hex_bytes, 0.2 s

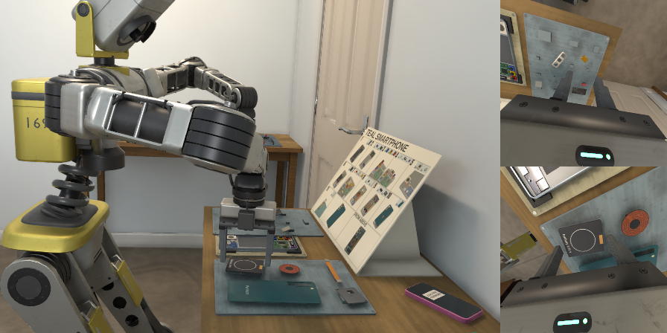R 11 393 875, 0 100 0, 100 0 -9, 83. L -12 297 1244, 0 100 0, -10 0 100, 40. Base. Camera 423, 1 22 98, 100 -5 0

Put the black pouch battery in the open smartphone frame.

8007FA8407FC81C8023D9800800800800800800A2E800800800
